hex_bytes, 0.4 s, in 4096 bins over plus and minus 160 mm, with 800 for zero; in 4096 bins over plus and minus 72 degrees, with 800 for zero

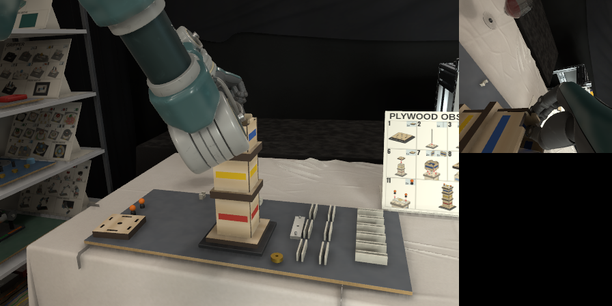R 10 188 900, 48 87 -13, 31 -2 95, 1, tips 15 39 125, 24 55 126, 6 55 126, -10 43 56, -22 41 51. Base. Camera 498, -1 29 96, 100 5 0

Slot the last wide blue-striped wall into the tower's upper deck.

80E7FF81D800800800FFF7F87E181180281580880281980B800800800800800800800800800
